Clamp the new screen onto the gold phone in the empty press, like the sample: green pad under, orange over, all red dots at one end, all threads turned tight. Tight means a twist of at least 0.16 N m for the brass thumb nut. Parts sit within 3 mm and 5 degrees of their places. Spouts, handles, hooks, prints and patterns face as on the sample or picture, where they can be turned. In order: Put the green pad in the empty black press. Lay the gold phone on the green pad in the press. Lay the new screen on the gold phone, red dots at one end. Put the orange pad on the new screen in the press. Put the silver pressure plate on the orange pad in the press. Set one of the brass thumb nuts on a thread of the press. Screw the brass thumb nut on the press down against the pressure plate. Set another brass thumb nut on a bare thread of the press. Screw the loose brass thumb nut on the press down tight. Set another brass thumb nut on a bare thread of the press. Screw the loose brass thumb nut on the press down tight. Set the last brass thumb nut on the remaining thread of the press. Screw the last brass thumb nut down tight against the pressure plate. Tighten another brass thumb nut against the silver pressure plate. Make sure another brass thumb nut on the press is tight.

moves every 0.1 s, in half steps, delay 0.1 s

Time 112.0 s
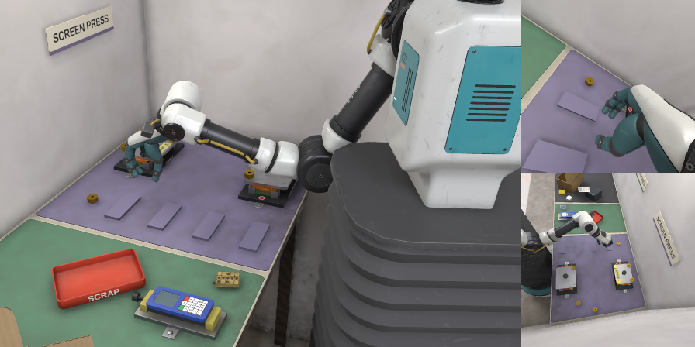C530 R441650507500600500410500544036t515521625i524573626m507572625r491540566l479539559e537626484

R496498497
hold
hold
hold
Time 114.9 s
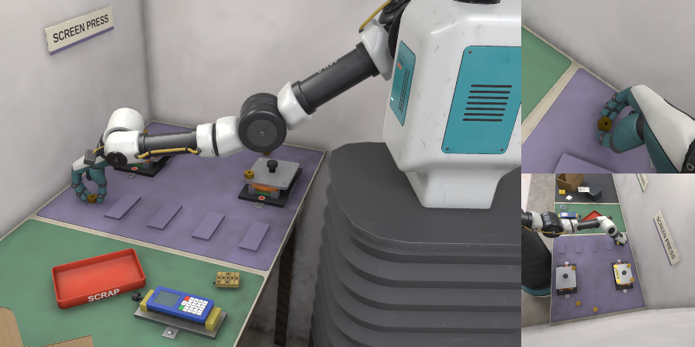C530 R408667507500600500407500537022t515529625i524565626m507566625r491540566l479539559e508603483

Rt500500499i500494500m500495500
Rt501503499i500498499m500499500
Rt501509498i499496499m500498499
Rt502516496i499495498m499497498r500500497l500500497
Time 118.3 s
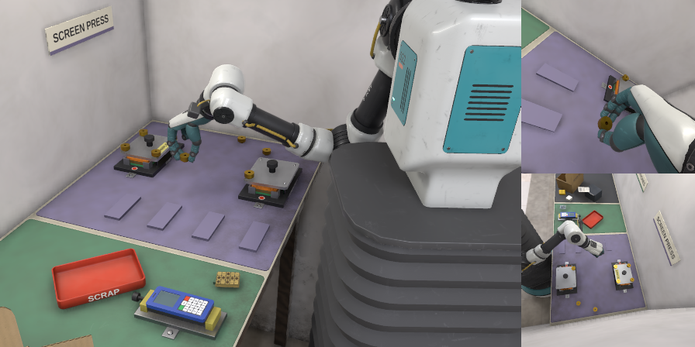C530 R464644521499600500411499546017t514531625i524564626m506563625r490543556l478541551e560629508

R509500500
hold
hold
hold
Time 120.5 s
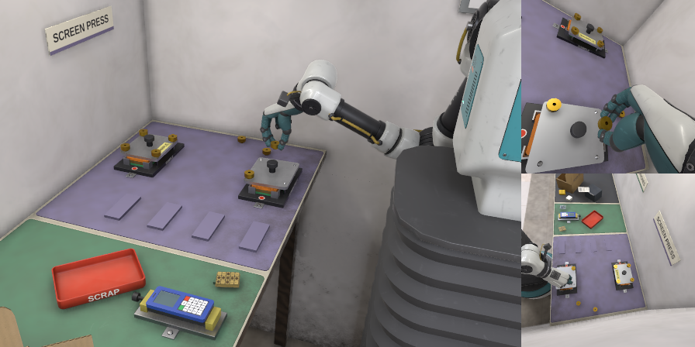C530 R516645543500600500427500568017t514531625i524564626m506563625r490543556l478541551e604628505

hold
hold
hold
hold
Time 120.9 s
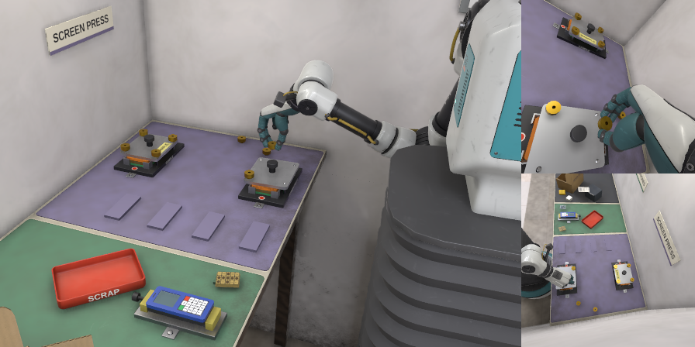C530 R516645543500600500427500568017t514531625i524564626m506563625r490543556l478541551e604628505

hold
Rt501515495i499491497
hold
R505496497
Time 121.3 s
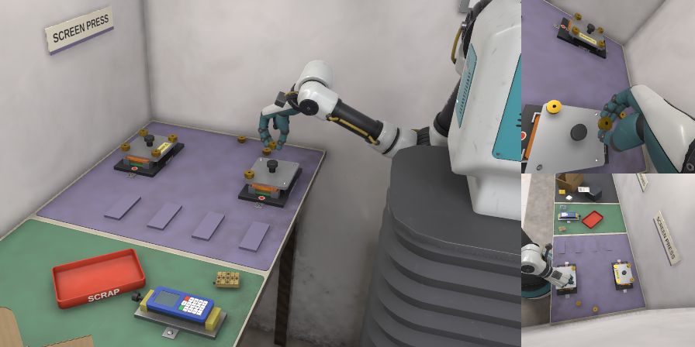C530 R516645543500600500427500568017t513531624i524563625m506563625r490543556l478541551e604628505

R521496496
R537498497500502500500
R554504495
R561512495500502500500
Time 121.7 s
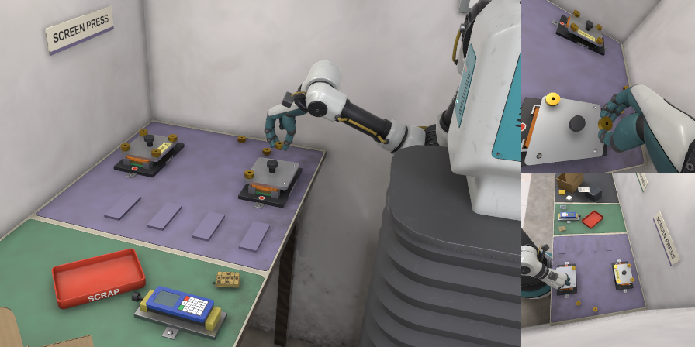C530 R523646543500600500427500569017t513531624i524563625m506563625r490543556l478541551e614627509

R547526496
R527534495
R510532497
R501522497
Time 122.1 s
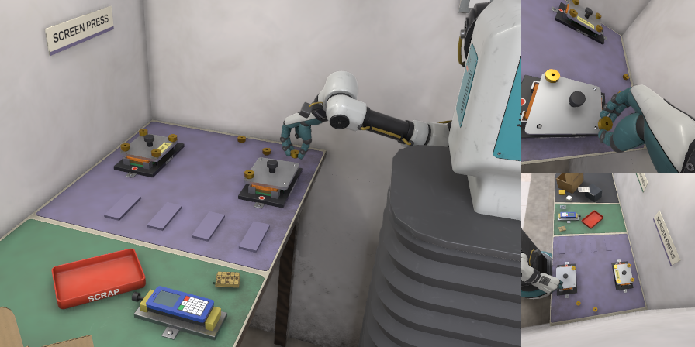C530 R531651542500600500428500569017t513531624i524563625m506563625r490543556l478541551e624624510

R498510496
hold
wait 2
R499500498
R497502499
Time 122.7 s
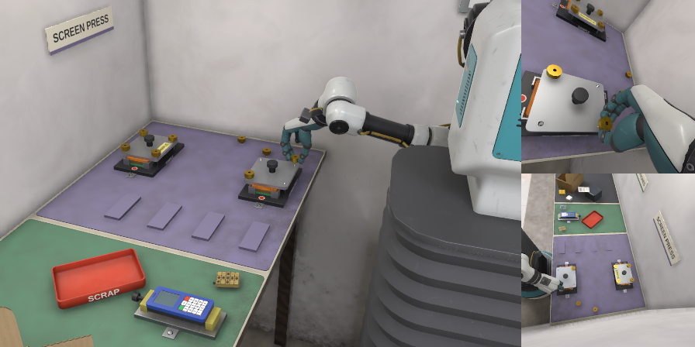C530 R531654542500600500428500569017t513531624i524563625m506563625r490543556l478541551e625625509

R497504499t503515496
R499506498
R499508498
R499508498
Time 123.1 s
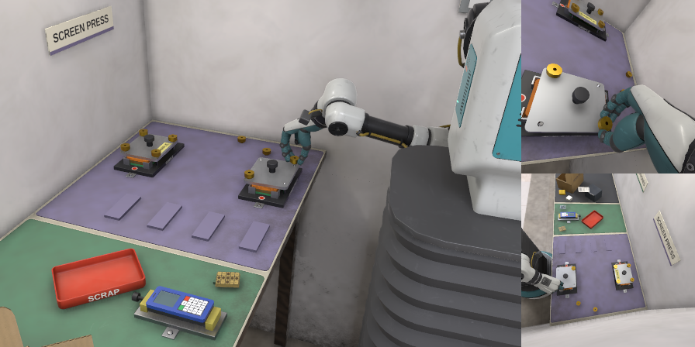C530 R531656542500600500428500569017t514531624i524563625m506563625r490543556l478541551e625625508

R499504498
hold
hold
R499500498502546499500t503519494i498490497m500493498
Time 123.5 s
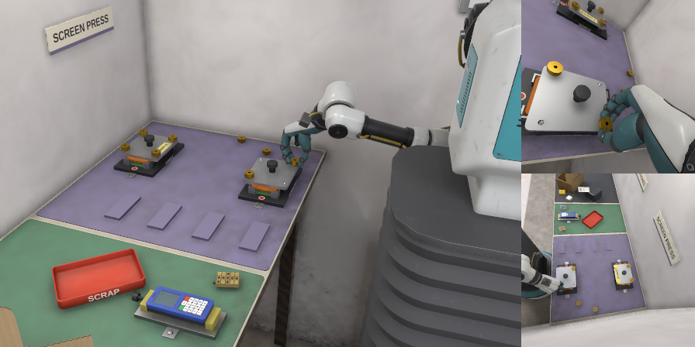C530 R531656542500600500428500569017t514531625i524563625m506563625r490543556l478541551e625625507

R499500498502582499500t503518494
R497500495500562500500t500506498i499497499m500498499
Rt500499500i500501500m500501500
Rt501496500i500503500m500503499
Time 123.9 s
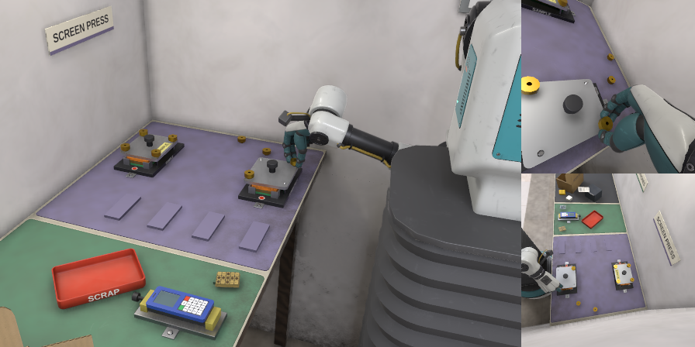C530 R530656542499600500460500592018t513531624i524563625m506564625r490543556l478541551e614632495

Rt501495500i500505500m500505500
Rt501494500i500506500m500506500r500498504l500499501
Rt501497500i500503500m500503501r500499503l501498506
Rr500498507
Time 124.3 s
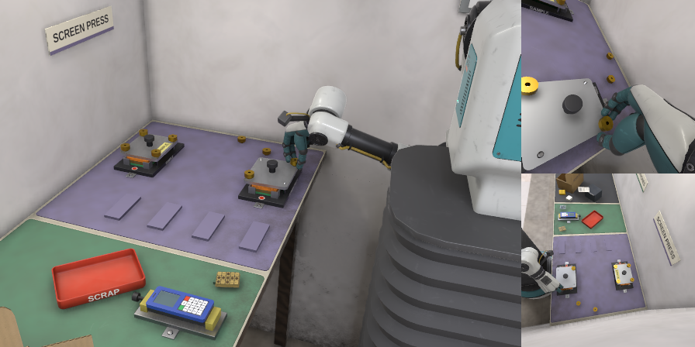C530 R531657542499600500460500592030t514525624i524569625m506569625r490542558l478541552e613632494

R496498500r500500504l500499503
R472498503r500500504l500500502
R454496503r500500502l500500502
R472496481500502500500r500500502
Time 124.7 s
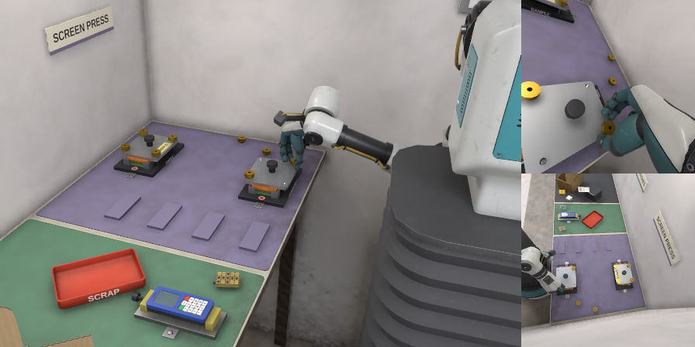C530 R526657543500600500460500592035t507519624i524569625m506569625r490541564l478539558e608632493

R503496462t509506500
R548496484t512508500r500499501l501500501
R576498521t506504500m501499500r500499502
R553500545499500498500t501508498i499496499m500490497r500499500
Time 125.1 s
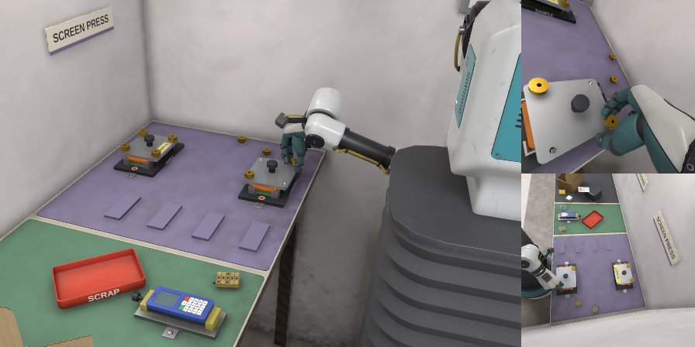C530 R533657541499600500460499592032t517525624i525574626m506572626r490540565l479539559e617631494

R503500546t500518495i497486497m500488496r500500497l500500498
R448496513t501528490i498484496m499486495
R420496472t502525490i499487496m499488495r500500497l500500497
R442494445t504486504i501506502m500506503r500500502l500500502
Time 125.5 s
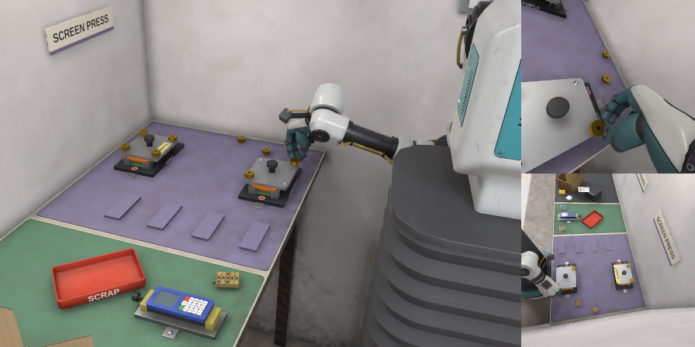C530 R528657545500600500461500592000t510551616i522555622m506559622r491540563l479539557e609632496

R494498440t504473510l500500502
R553498481t501478507
R584498526t500493502r499500502l500500501
R560502550
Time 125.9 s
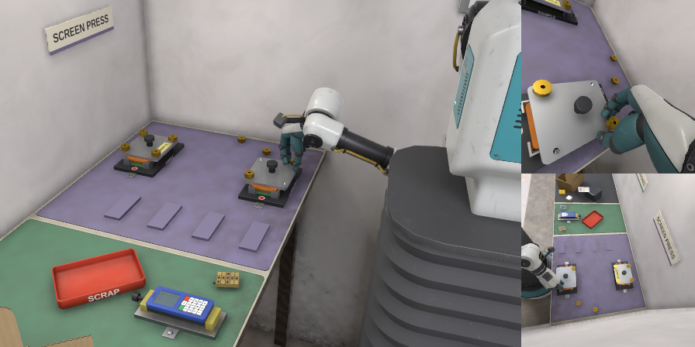C530 R533656541499600501460499592030t515527624i525572626m507571627r490540565l479539559e617631495

R508502546m499494498r500500501
R447496512i500497500m500499500
R417496471i500499500
R445496445
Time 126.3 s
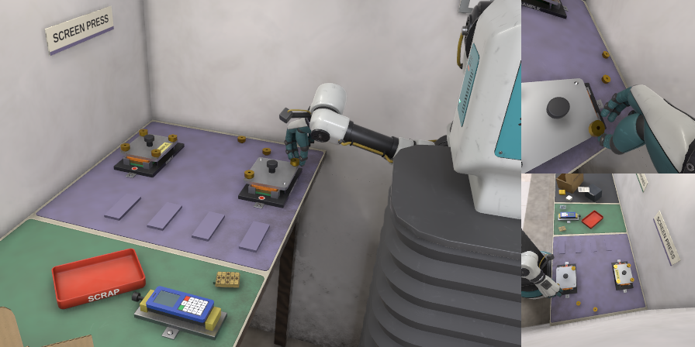C530 R530657546501600500461501592027t506524624i524566625m506566625r490540566l478539560e615630499

R490494446t513510500
R552500487t504505499
R582498527t501501500
R559500548t499500500m499492498
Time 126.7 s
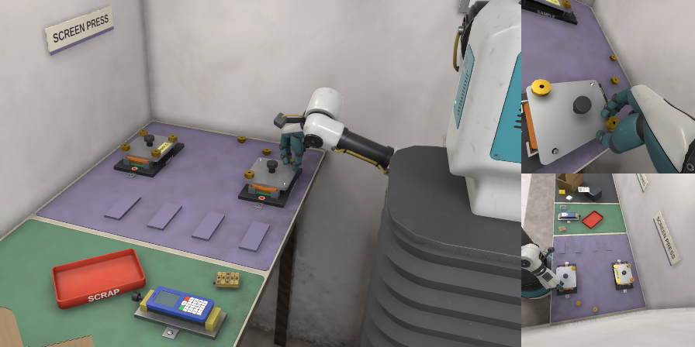C530 R531657540500600500460499592027t516528624i524567626m507574627r490540566l479539560e611633490

R508500546
R446496510
R417496471
R443496446
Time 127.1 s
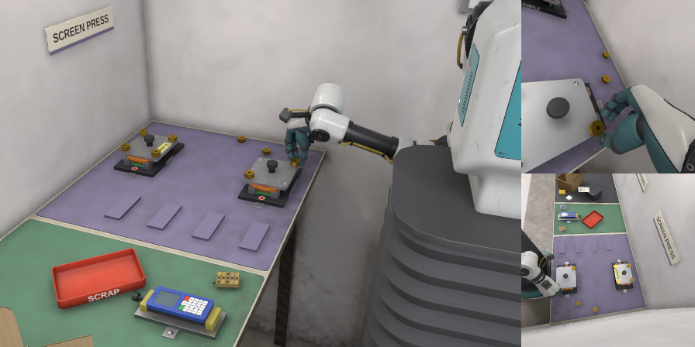C530 R528657545501600499461501592031t503520624i524566625m507565625r490540566l479539560e609632495

R491496448t514509500
R551500485m500501500
R581498526t501501500
R559500548t499500500m498493498
